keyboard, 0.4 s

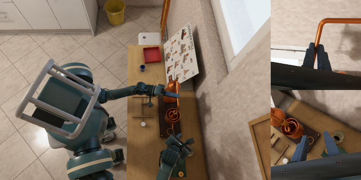R 236 948 150, 47 74 47, 71 0 -71, 35. L 222 920 375, 95 -12 -28, 18 97 18, 9. Base. Camera 1233, -1 91 41, 100 1 0

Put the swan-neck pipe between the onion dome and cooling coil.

L> f5 x8
